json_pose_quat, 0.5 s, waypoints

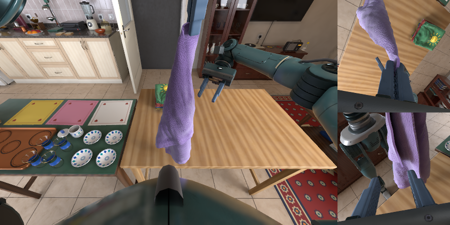R 480 -143 1146, -70 47 -54, 56 83 1, 44. L 394 -47 1380, 33 -1 -94, 91 27 32, 3. Base. Head 0 45. Camera 111 0 1431, 71 0 -71, 0 -100 0
{"right": {"position": [0.480, -0.143, 1.146], "rotation": [0.457, -0.253, -0.841, -0.142], "gripper": 0.044}, "left": {"position": [0.394, -0.047, 1.380], "rotation": [0.135, 0.595, 0.786, 0.099], "gripper": 0.003}, "base": [0.000, 0.000, 0.000], "head": [0.000, 0.787]}

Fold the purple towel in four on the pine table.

{"right": {"position": [0.468, -0.107, 1.134], "rotation": [0.454, -0.167, -0.870, -0.092]}, "left": {"position": [0.395, -0.047, 1.379], "rotation": [0.135, 0.596, 0.786, 0.098], "gripper": 0.000}}
